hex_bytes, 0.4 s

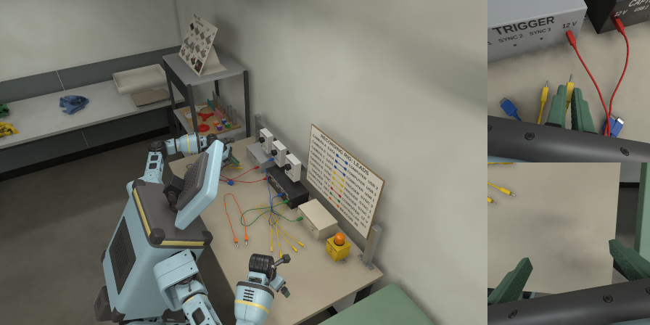R 72 1162 695, 26 94 23, 66 0 -75, 110. L -94 1236 1532, 63 77 -7, -11 0 -99, 9. Base. Camera 1310, -3 63 78, 100 4 0

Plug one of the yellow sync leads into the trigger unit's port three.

8008008008008008000009B37507CEA207F7567FFF800800800
